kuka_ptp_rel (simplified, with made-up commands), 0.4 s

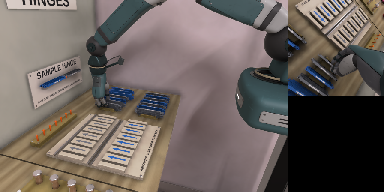R joints -5 59 74 47 -93, 642 13 51, 8 -60 -80, -10 79 -60, 8, tips 15 36 123, 24 60 125, 6 59 125. Torso joints 635. Base. Camera 215 647 414, 34 -85 -41, -92 -39 4

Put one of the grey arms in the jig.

PTP_REL {A1 0.06, A2 1.40, A3 -0.27, A4 -1.13, A5 -0.06}
GRIP(13.7)
SET_thumb({thumb_x -1.0, thumb_y -8.0, thumb_z 2.7})
SET_index({index_x -0.2, index_y 3.3, index_z 2.0})
SET_middle({middle_x 0.0, middle_y 3.1, middle_z 1.8})
